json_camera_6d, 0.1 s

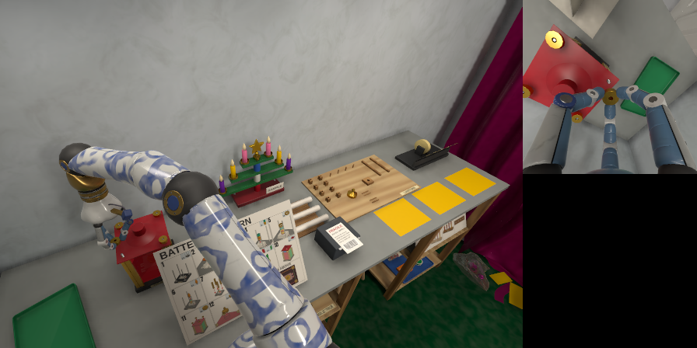R -405 181 712, 2 85 52, -79 33 -52, 20, tips 0 -17 147, 16 10 147, -15 9 146. Base. Camera 857, 0 -76 -65
{"arm": {"position": [-0.405, 0.181, 0.712], "rotation": [0.615, 0.400, -0.680, -0.788, 0.333, -0.517], "gripper": 0.020, "thumb": [0.000, -0.017, 0.147], "index": [0.016, 0.010, 0.147], "middle": [-0.015, 0.009, 0.146]}, "base": [0.000, 0.000, 0.000]}

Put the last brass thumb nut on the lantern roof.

{"arm": {"position": [-0.405, 0.181, 0.712], "rotation": [0.615, 0.400, -0.680, -0.788, 0.332, -0.518], "gripper": 0.005, "thumb": [-0.001, -0.010, 0.144], "index": [0.007, 0.005, 0.143], "middle": [-0.007, 0.006, 0.143]}, "base": [0.000, 0.004, 0.000]}
